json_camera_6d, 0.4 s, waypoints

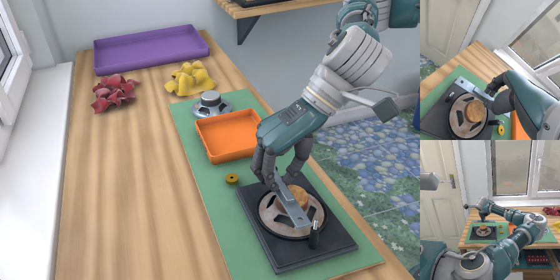R 117 67 580, 1 82 58, -96 17 -22, 9, tips 15 35 124, 23 59 125, 6 59 125, -9 40 58, -21 39 53. Camera 521, -8 -80 -59
{"arm": {"position": [0.117, 0.067, 0.580], "rotation": [0.279, 0.553, -0.785, -0.960, 0.168, -0.223], "gripper": 0.009, "thumb": [0.015, 0.035, 0.124], "index": [0.023, 0.059, 0.125], "middle": [0.006, 0.059, 0.125], "ring": [-0.009, 0.040, 0.058], "little": [-0.021, 0.039, 0.053]}}

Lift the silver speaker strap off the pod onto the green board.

{"arm": {"position": [0.055, 0.117, 0.596], "rotation": [0.281, 0.551, -0.786, -0.960, 0.166, -0.228], "gripper": 0.000, "thumb": [0.016, 0.051, 0.119], "index": [0.022, 0.050, 0.122], "middle": [0.005, 0.052, 0.122], "ring": [-0.010, 0.041, 0.057], "little": [-0.020, 0.040, 0.052]}}
